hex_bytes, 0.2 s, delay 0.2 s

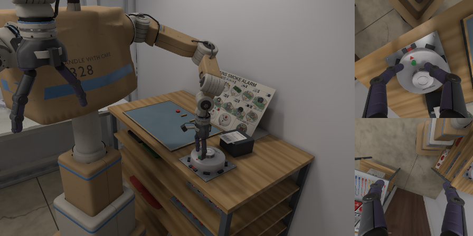R -241 243 489, 0 100 0, 55 0 83, 126, tips 0 -74 146, 0 74 147. L 123 631 933, 1 100 0, -21 0 98, 45, tips 0 31 146, 0 -30 146. Base. Camera 707, 2 45 89, 100 -5 0

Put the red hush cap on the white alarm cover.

7FE7F88028008008000008008008008008008007E3A257B9800800800A45800800800800800800800800800
